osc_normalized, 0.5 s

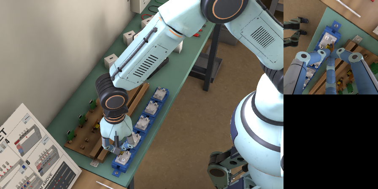R 422 240 83, -3 1 -100, 98 -21 -3, 0, tips 0 -9 145, 6 3 144, -6 3 144. Base. Camera 215 805 1031, 15 -63 -76, -97 -23 0

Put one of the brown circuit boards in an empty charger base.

[0.000, 0.000, -0.058, 0.000, 0.000, 0.000, 1.00, 0.000, -0.035, 0.027, 0.045, 0.026, 0.039, -0.045, 0.026, 0.034, 0.000, 0.000, 0.000]
